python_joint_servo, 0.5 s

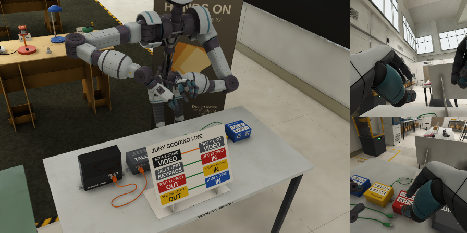R joints 104 84 -105 126 77 -33 51, 556 -276 263, 0 49 -87, 99 9 6, 11, tips 22 36 153, 23 81 155, 8 54 93. L joints 49 16 -86 126 -58 -101 95, 509 -145 261, 87 -21 -44, -48 -36 -80, 30, tips 22 -33 153, 30 -83 155, 6 -84 154. Torso joints 556. Base. Camera 1850 -1041 1268, -70 42 -58, 48 88 6
right.servo_j([1.822, 1.472, -1.830, 2.207, 1.342, -0.580, 0.886])
right.gripper.move(0.011)
right.move_thumb(0.022, 0.036, 0.153)
right.move_index(0.023, 0.081, 0.155)
right.move_middle(0.008, 0.054, 0.093)
left.servo_j([0.863, 0.271, -1.505, 2.197, -1.020, -1.754, 1.662])
left.gripper.move(0.030)
left.move_thumb(0.022, -0.033, 0.153)
left.move_index(0.030, -0.083, 0.155)
left.move_middle(0.006, -0.084, 0.154)
torso.move(0.556)
base.move(0.000, 0.000, 0.000)

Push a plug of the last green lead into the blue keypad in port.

right.servo_j([1.822, 1.474, -1.830, 2.206, 1.346, -0.579, 0.881])
right.move_thumb(0.023, 0.036, 0.153)
left.servo_j([0.863, 0.269, -1.506, 2.195, -1.020, -1.755, 1.661])
left.move_index(0.030, -0.082, 0.154)
left.move_middle(0.005, -0.084, 0.154)
base.move(-0.005, 0.043, 0.000)
